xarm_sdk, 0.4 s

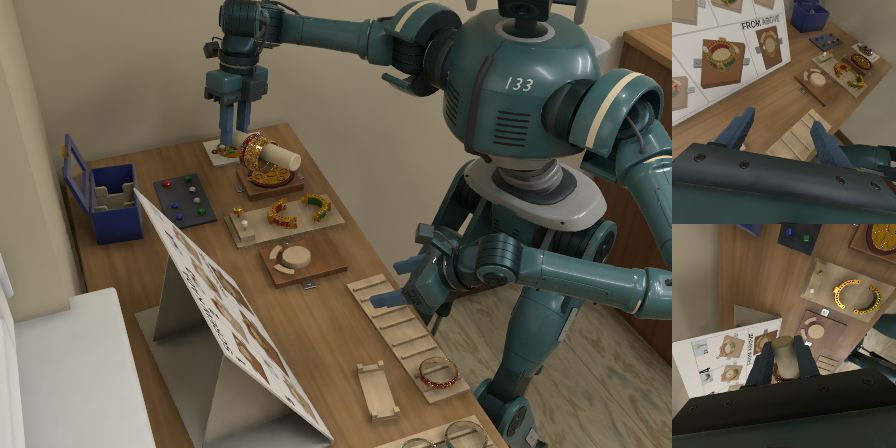R 455 -294 273, 21 4 -98, -97 -14 -22, 29. L 437 72 141, 22 -79 -57, -95 -30 4, 78. Base. Camera 1187 724 1007, -56 -58 -60, -72 70 -1
right.set_servo_cartesian([455.1, -294.2, 272.7, -167.6, 0.8, -81.4])
right.set_gripper_position(221)
left.set_servo_cartesian([437.1, 71.7, 140.9, 176.1, -54.9, -69.4])
left.set_gripper_position(603)
base.move(0.0, 0.0, 0.0)

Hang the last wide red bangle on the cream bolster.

right.set_servo_cartesian([455.0, -294.1, 273.1, -167.6, 0.9, -81.4])
right.set_gripper_position(4)
left.set_servo_cartesian([438.5, 151.2, 112.6, 178.7, -36.3, -69.4])
base.move(-0.2, 0.2, 0.0)
